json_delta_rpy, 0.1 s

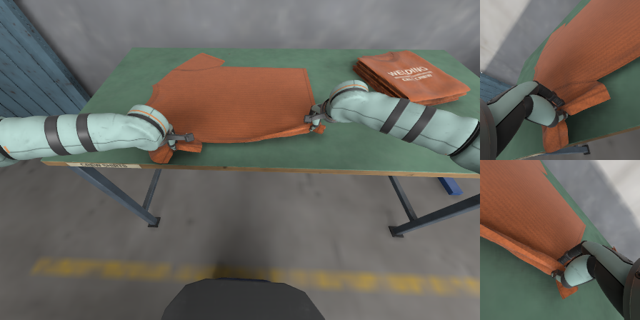R 638 -206 34, -1 0 -100, 100 0 -1, 0, tips 13 36 102, 17 48 105, 1 46 104. L 536 228 38, 0 0 -100, -94 -33 0, 0, tips 12 -37 103, 18 -45 105, 2 -45 103. Base. Head 3 42. Camera 191 4 473, 57 4 -82, 5 -100 -1

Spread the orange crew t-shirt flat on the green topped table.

{"right": {"position": {"x": -7.2, "y": 0.2, "z": 0.9}}, "left": {"position": {"x": -7.3, "y": 0.2, "z": 1.3}, "rotation": {"roll": 0.0, "pitch": 0.2, "yaw": -0.2}}}
